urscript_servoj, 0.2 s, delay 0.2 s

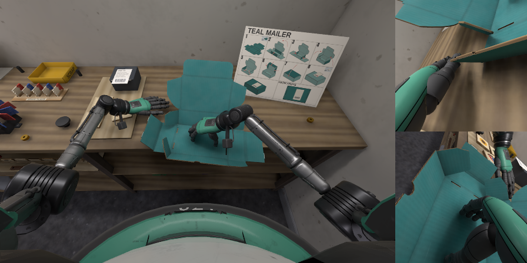R joints 19 25 -38 96 53 -65 -39, 413 -35 877, 1 1 -100, 31 95 1, 82, tips 15 -1 125, 21 93 126, 4 97 125, -12 97 122, -28 97 106. L joints 31 22 -16 54 75 -57 -81, 573 214 845, 21 -14 -97, -49 84 -22, 30, tips 55 -104 74, 26 -144 97, 5 -154 102, -18 -145 97, -40 -123 85. Torso joints 391. Base. Head -1 55. Camera 78 -1 1438, 57 -1 -82, -2 -100 0
servoj([0.3386, 0.4355, -0.6654, 1.6789, 0.9308, -1.1343, -0.6777]) # right
rq_move(38) # right
set_thumb([0.015, -0.001, 0.125]) # right
set_index([0.021, 0.093, 0.126]) # right
set_middle([0.004, 0.097, 0.125]) # right
set_ring([-0.012, 0.097, 0.122]) # right
set_little([-0.028, 0.097, 0.106]) # right
servoj([0.5329, 0.3775, -0.2816, 0.9429, 1.3075, -0.9870, -1.4079]) # left
rq_move(176) # left
set_thumb([0.055, -0.104, 0.074]) # left
set_index([0.026, -0.144, 0.097]) # left
set_middle([0.005, -0.154, 0.102]) # left
set_ring([-0.018, -0.145, 0.097]) # left
set_little([-0.040, -0.123, 0.085]) # left
set_torso([0.391])
set_base([0.000, 0.000, 0.0000])
set_head([-0.0198, 0.9548])

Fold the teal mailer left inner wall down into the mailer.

servoj([0.3413, 0.4354, -0.6675, 1.6702, 0.9372, -1.1389, -0.6847]) # right
rq_move(58) # right
set_thumb([0.015, 0.003, 0.125]) # right
set_middle([0.004, 0.094, 0.125]) # right
set_ring([-0.013, 0.097, 0.122]) # right
servoj([0.4114, 0.4066, -0.2640, 1.0836, 1.2941, -0.9456, -1.3584]) # left
rq_move(174) # left
set_index([0.026, -0.144, 0.096]) # left
set_base([0.000, 0.000, 0.0002])
